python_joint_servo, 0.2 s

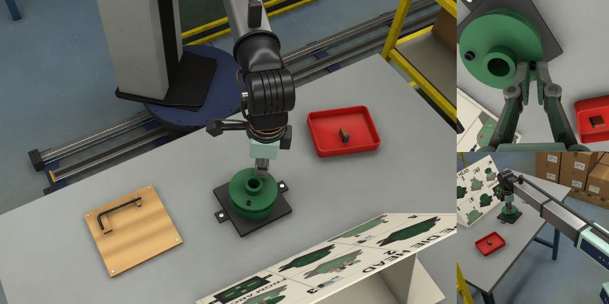R joints 66 92 195 195 0 -92 105, 396 -776 77, 0 0 -100, -16 99 0, 8. Torso joints 650. Base. Camera 461 -1328 944, -13 55 -83, 97 24 1
arm.servo_j([1.151, 1.600, 0.195, 0.195, 0.001, -1.600, 1.825])
arm.gripper.move(0.008)
torso.move(0.650)
base.move(0.000, 0.000, 0.000)

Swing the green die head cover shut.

arm.servo_j([1.151, 1.599, 0.195, 0.195, 0.001, -1.598, 1.807])
arm.gripper.move(0.000)
